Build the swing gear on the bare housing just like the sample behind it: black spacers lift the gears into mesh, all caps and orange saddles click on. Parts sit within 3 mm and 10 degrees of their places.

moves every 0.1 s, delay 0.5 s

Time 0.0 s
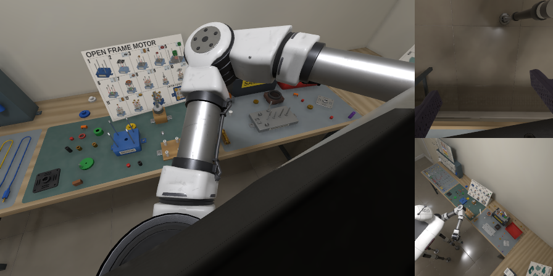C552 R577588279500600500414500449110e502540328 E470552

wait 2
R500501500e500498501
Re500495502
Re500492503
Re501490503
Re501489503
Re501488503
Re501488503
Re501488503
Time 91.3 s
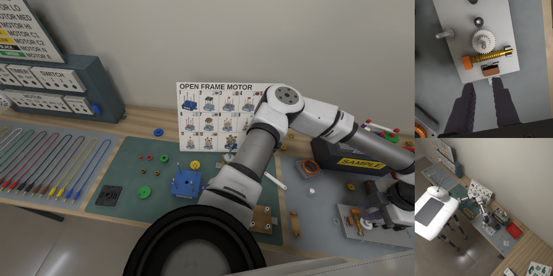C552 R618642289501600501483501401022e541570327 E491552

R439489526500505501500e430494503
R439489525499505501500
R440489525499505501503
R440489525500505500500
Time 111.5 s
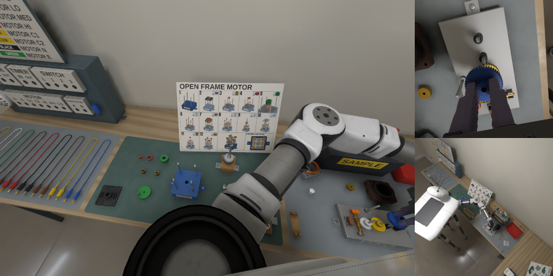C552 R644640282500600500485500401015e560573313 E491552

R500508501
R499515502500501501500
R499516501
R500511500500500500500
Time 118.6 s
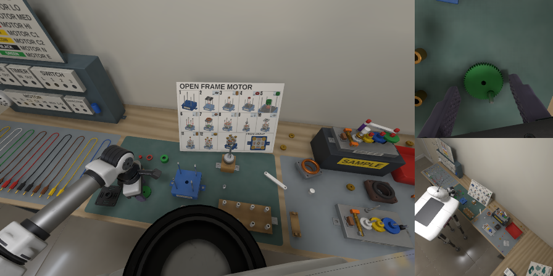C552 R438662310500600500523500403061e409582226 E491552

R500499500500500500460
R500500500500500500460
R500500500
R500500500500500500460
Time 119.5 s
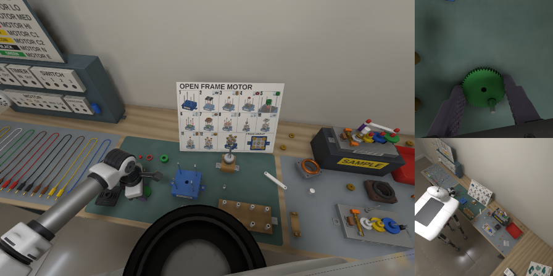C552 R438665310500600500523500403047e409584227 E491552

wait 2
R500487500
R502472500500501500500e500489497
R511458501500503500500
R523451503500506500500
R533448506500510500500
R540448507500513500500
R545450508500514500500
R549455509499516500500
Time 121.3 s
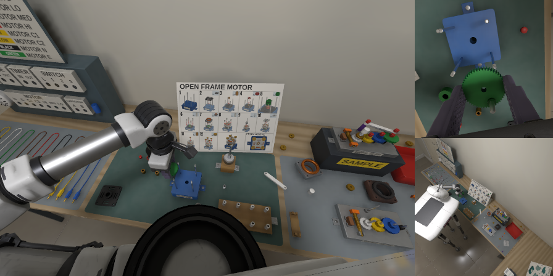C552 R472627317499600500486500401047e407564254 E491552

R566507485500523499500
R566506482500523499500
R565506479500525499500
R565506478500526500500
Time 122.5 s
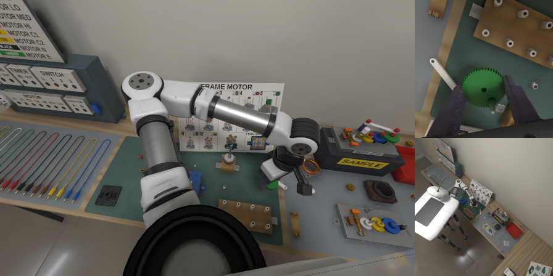C552 R552632306499600500409499459047e467565332 E491552

R566505482500532499500
R566505483500532499500
R566506484500531499500
R567506484500529499500
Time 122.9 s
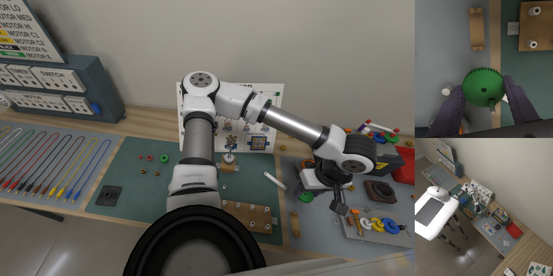C552 R579635297499600500400499502047e498569338 E491552

R567506485500527499500
R567506486500526499500
R565507487500523499500
R561507488500520499500
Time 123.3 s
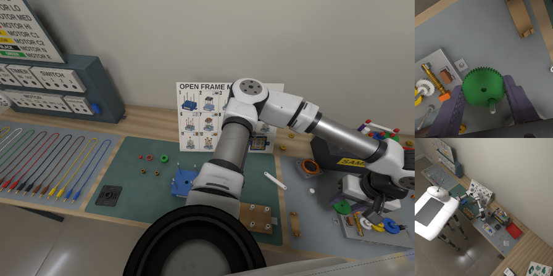C552 R605638290499600500411499546047e526571333 E491552

R549506491500514499500
R535505495500510499500
R521503498
R512502500500502499500
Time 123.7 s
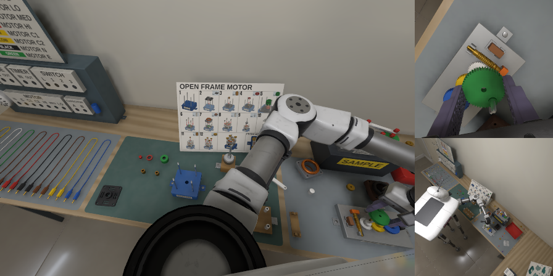C552 R632640283499600500435499576046e550574320 E491552

R505500501500501499500
hold
hold
R500500501
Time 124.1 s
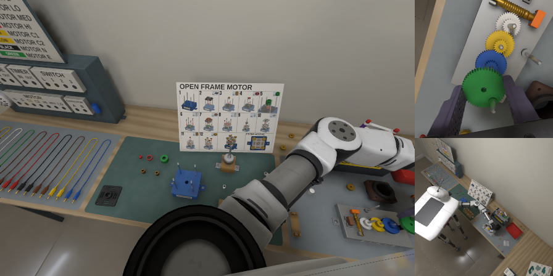C552 R652643279499600500454500589046e567577305 E491552

hold
hold
R500507502
R501513503
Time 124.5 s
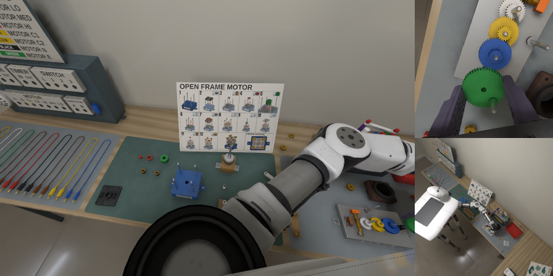C552 R655643279500600500456500590046e568577303 E491552

R501514503
R501510501
R500510500
R499511499
R500511501
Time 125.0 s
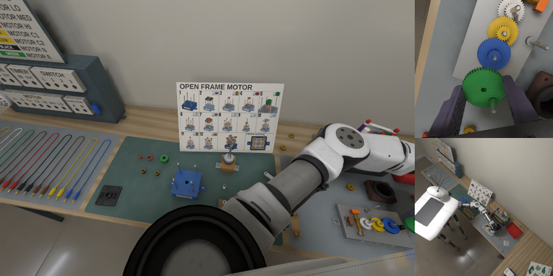C552 R655645280500600500456500590046e569578303 E491552

R500509501
R500505500
hold
hold
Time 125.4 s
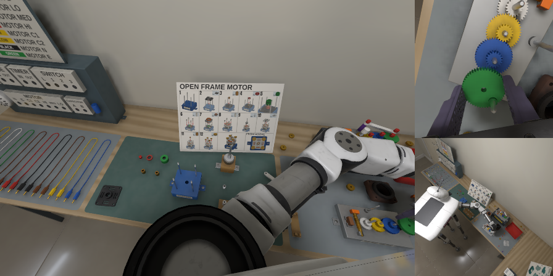C552 R656650280500600500456500590046e569580302 E491552

R500501500500500500510
R500501501500500500508
hold
hold
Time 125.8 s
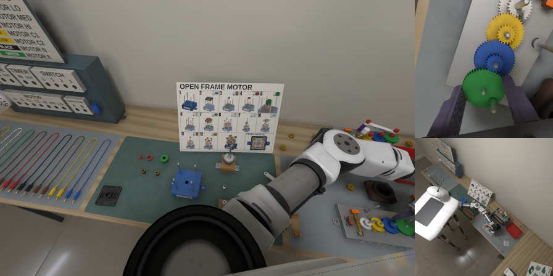C552 R655653280500600500456500590046e569582302 E491552

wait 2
R500492500
R499480500
R496466508500499500500
R490457520500497500500
R482459536500494500500
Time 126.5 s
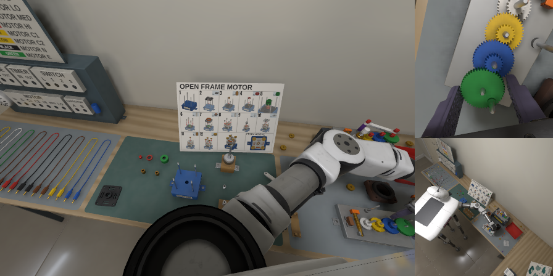C552 R655653280500600500456500590054e569582302 E491552

R475468548500491500500
R472477556500488500496
R471481559500486500500
R470482560500485501491
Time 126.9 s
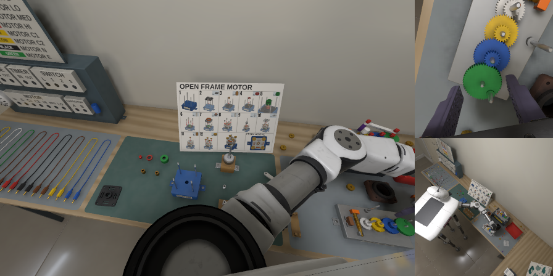C552 R655646281500600500456500590054e568578304 E491552

R470482560500484501500
R470481559500484500496
R470481559500483500500
R470483559500482500497
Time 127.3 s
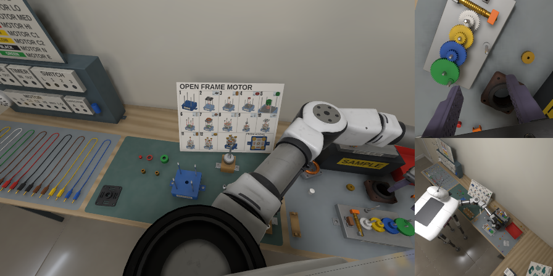C552 R646632298500600500445500584054e557571315 E491552

R470485560500482501500
R470493561500483501500
R470505560500483500500
R471518558500484500500
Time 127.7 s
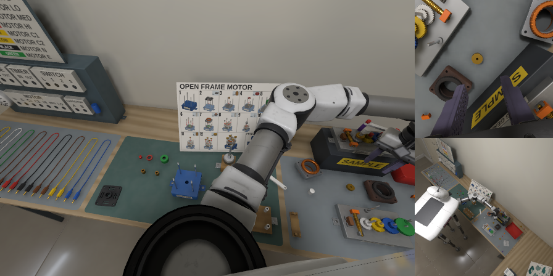C552 R634625322500600500428500570041e543567325 E491552

R472527556501486500500
R474536552501489500500
R477545547500491500500
R481551539500493500500
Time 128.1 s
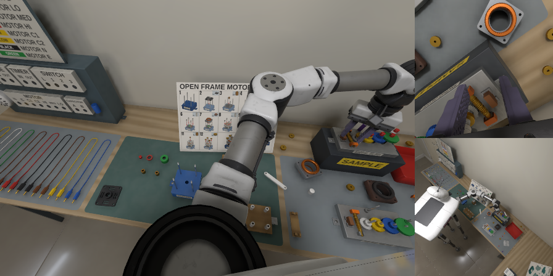C552 R620619350500600500412500548038e530564331 E491552

R484554533501494500500
R489550523
R495541512
R499528503500500500500
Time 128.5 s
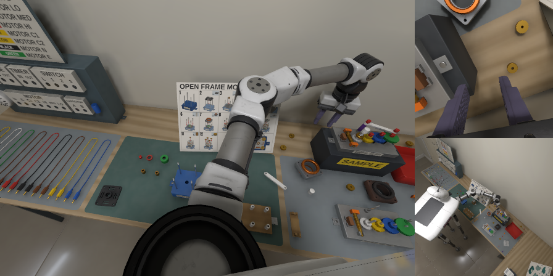C552 R609629369500600500405500532038e527569333 E491552

R500516500
R501507499
hold
R501501500
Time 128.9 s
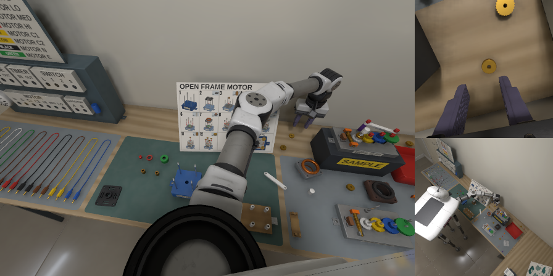C552 R602649383500600500403500524038e528580332 E491552

hold
R500500500
R499502499
R497510498
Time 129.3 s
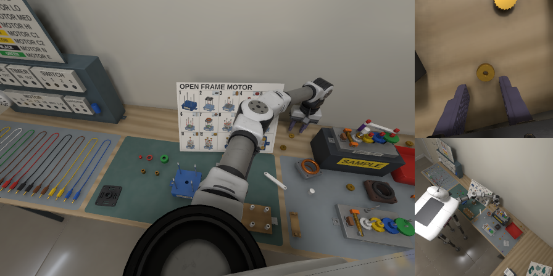C552 R602657383500600500403500524038e529585331 E491552

R494519497
R495521497
R498516499
R500509500
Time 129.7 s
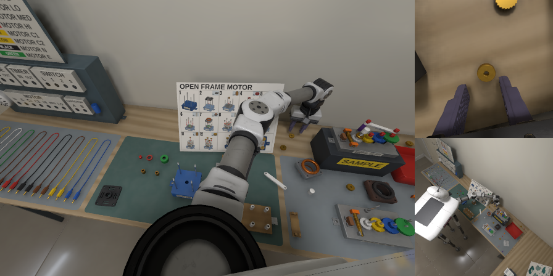C552 R602657383500600500403500524038e530585331 E491552

hold
hold
R500500500500499500462
hold
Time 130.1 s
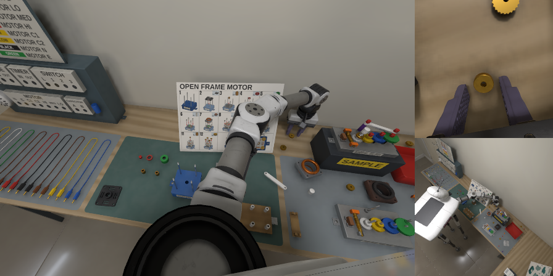C552 R600663382500600500403500524038e528587332 E491552

hold
hold
hold
hold
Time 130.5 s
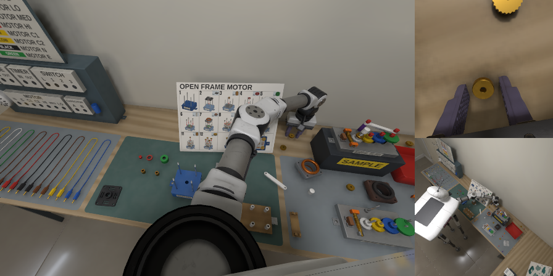C552 R600666382500600500403500524038e528589331 E491552

hold
hold
R502488494500499500500
R504475487500497500500
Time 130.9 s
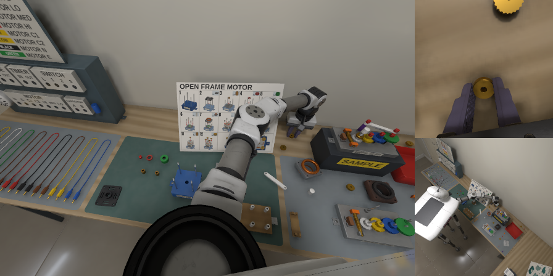C552 R600666382500600500403500523023e528589331 E491552

R507462477500493500500
R510456468500489500500e484479506
R511452461500486500500
R513451457500483500500
R514455453499479501500
R516462448499475501500
R517473442499470500500
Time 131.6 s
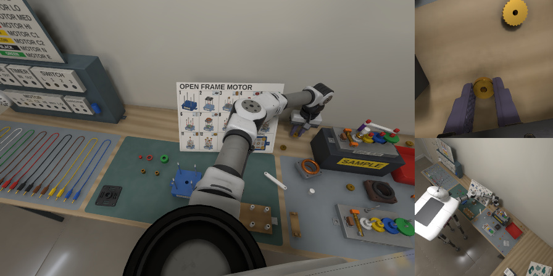C552 R602657378500600500402500519023e525584333 E491552

R519483438499466500500
R519496437499463500500
R520507437499462500500
R520513436499463500500
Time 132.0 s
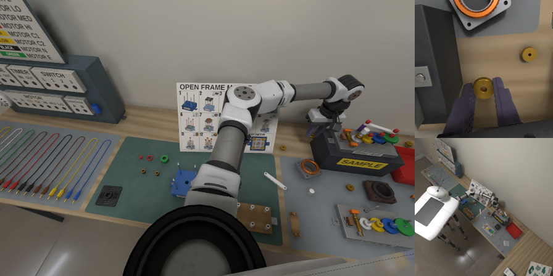C552 R607639361500600501400500496023e521575335 E491552

R520513436499463500500
R519513436500465500500
R519513437500467500500
R519513439500471500500
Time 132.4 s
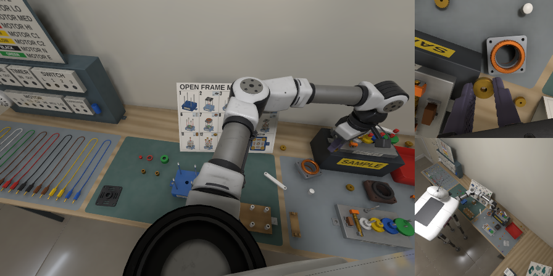C552 R615631337500600501412500452023e525570334 E491552

R518512444499475500500
R514509454499482500500
R509507467500488500500
R506504480500494500500
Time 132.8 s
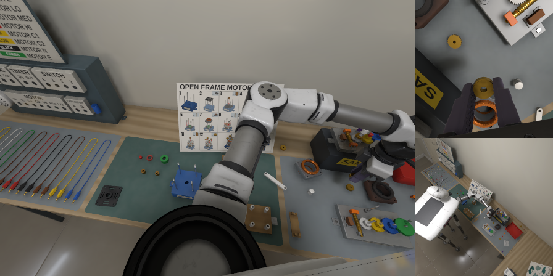C552 R623636311500600500447500415023e535571330 E491552

R503502490500497500500
R502500496
hold
hold
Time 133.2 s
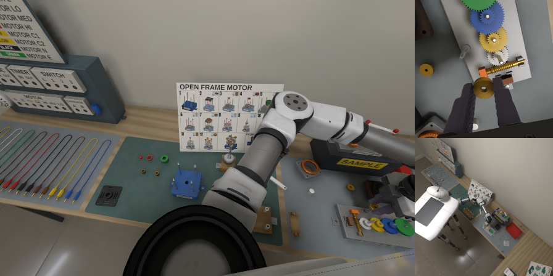C552 R630641289500600500479500402023e547573323 E491552

hold
R499509501
R499517500
R499517500
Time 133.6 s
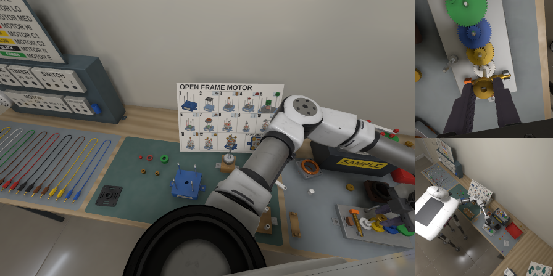C552 R632642283500600500485500401023e550573321 E491552

R500512500
R500514500
R500519500
R500519501
R500515501
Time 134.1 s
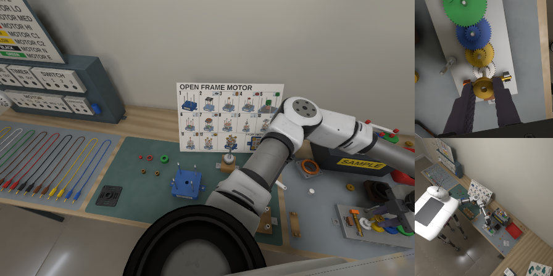C552 R632646283500600500485500401023e550575321 E491552

R500508501
hold
hold
R500501501500499500510
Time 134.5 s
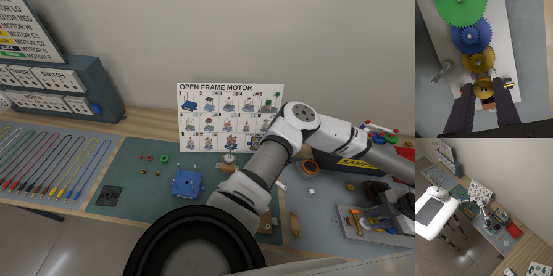C552 R632652283500600500485500401023e551578320 E491552

R500501501500499500508
R500501501500500500500
hold
hold
hold
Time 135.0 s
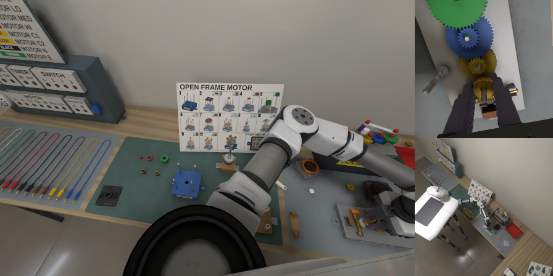C552 R632656283500600500484500401023e551580320 E491552

R498492500
R495480501e494492505
R482474505e482489513
R462479512
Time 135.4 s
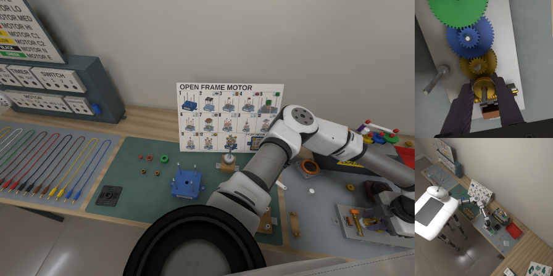C552 R631656283500600500485500401033e551580320 E491552

R445487518
R436497520
R433500521500500500497
R433501521
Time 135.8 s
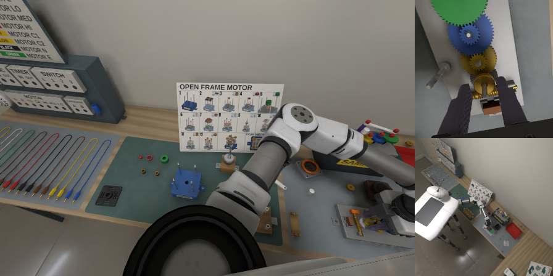C552 R631652284500600500485500401031e550578321 E491552

R432501521500500501500
R433501520500500501497
R433503520
R433505521
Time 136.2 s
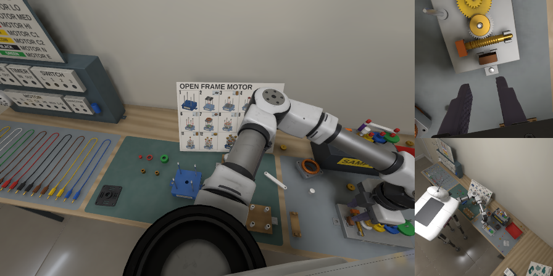C552 R612646289501600500485500401031e532573331 E491552

R432508521
R433509521500500501500
R434510520
R435510520500500501497
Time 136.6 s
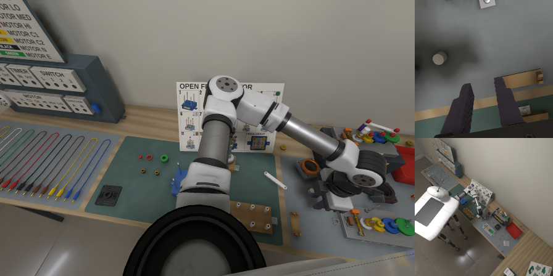C552 R585646297501600500485501401027e505571338 E491552

R435510520
R435510520
R441510518
R452509515
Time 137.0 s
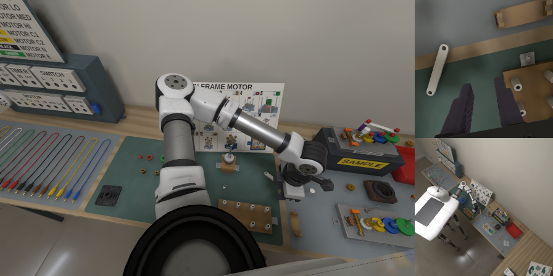C552 R558649305501600500485500401027e475569335 E491552

R467507511
R481505506
R491503503
hold
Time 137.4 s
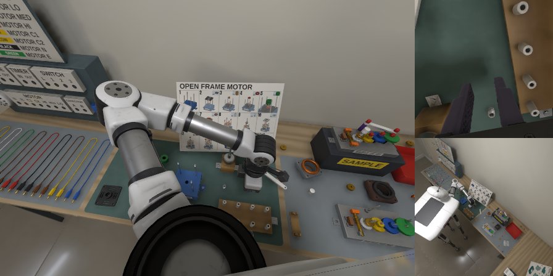C552 R531652313500600500485500401024e446565321 E491552

hold
R500500500
hold
R500502499
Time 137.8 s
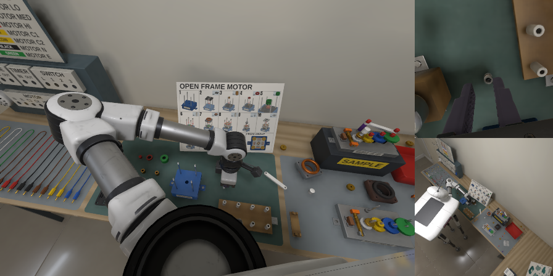C552 R516656317500600500485500401024e433563310 E491552

R499512497
R499522495
R499524496
R500519498
R500511500
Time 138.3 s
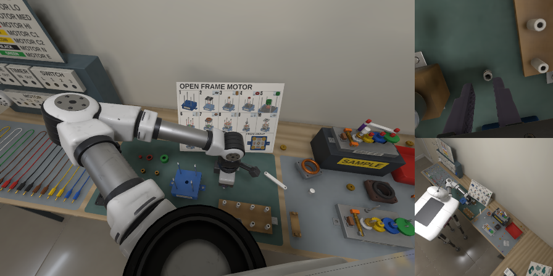C552 R516656318500600500485500401024e432563310 E491552

R500504500
hold
R499499500500500500476
hold
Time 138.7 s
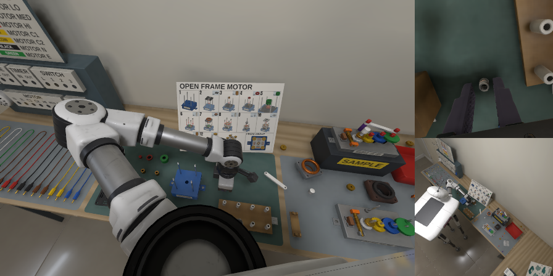C552 R515664316500600500485500401024e433568311 E491552

R500500500
hold
hold
hold
hold
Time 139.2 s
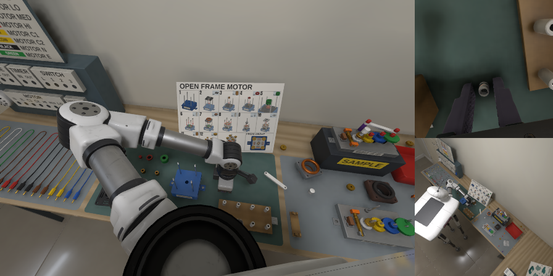C552 R515665316500600500485500401024e433569311 E491552

hold
R512495496
R525489492e518505517
R541484488e532510528
R551483485e545508535
R559481482e558509539
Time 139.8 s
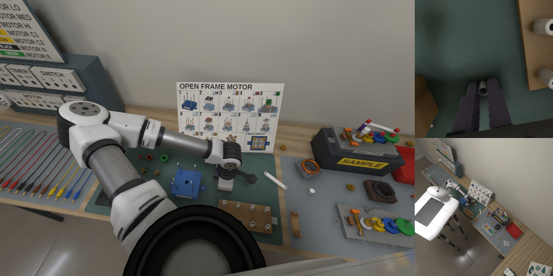C552 R515665316500600500485500401011e433569311 E491552

R563481481e565508537
R565481481
R564483481
R564482481
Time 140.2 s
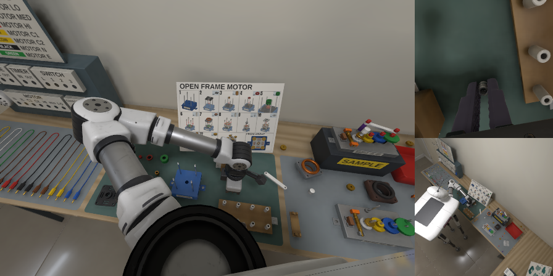C552 R524662314500600500485500401011e439571317 E491552

R565484480
R565486480
R565487481
R566488481
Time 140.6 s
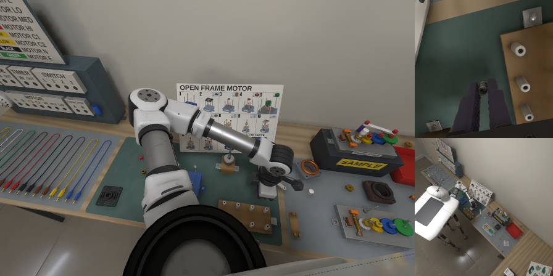C552 R549656307499600500485500401011e465576332 E491552

R566489480
R566491480
R566493481
R564494482500500499500
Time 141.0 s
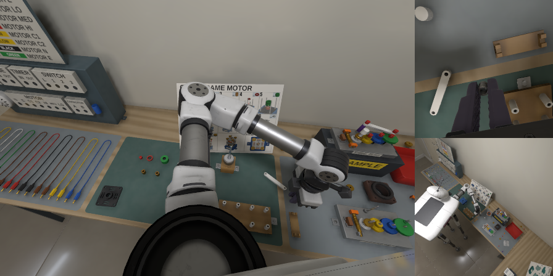C552 R575649299499600500485500401011e495576338 E491552

R560496482
R549497486
R536499490
R522499495
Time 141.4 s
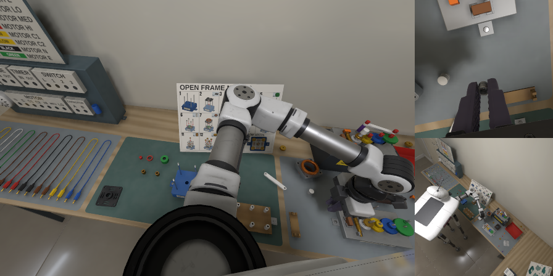C552 R601645291499600500485500401011e523575334 E491552

R512500498
hold
R501500500
hold
